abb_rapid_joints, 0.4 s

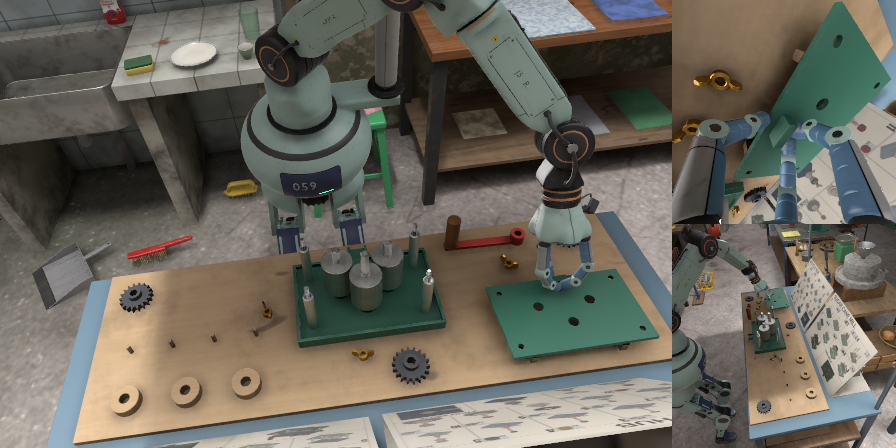R joints -45 42 88 -44 33 79, 485 405 60, 42 1 -91, 91 0 42, 19, tips 0 -27 146, 7 11 142, -7 11 143. Torso joints 277. Base. Camera 954 20 795, -68 2 -74, 11 99 -8
MoveAbsJ [-45.1,41.7,88.4,-43.6,32.8,78.6], vmax, fine, tool0;
g_MoveTo 18.6;
Set_thumb [0.0,-26.6,145.6];
Set_index [6.9,10.9,142.3];
Set_middle [-6.6,10.7,142.5];
Set_torso [277.1];
Set_base [0.0,0.0,0.0];

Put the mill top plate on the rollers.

MoveAbsJ [-44.1,31.9,95.9,-42.1,33.7,75.6], vmax, fine, tool0;
g_MoveTo 3.6;
Set_thumb [0.0,-4.6,136.4];
Set_index [-7.0,-3.8,129.9];
Set_middle [7.4,-4.0,130.1];
Set_base [-0.1,-0.1,0.0];
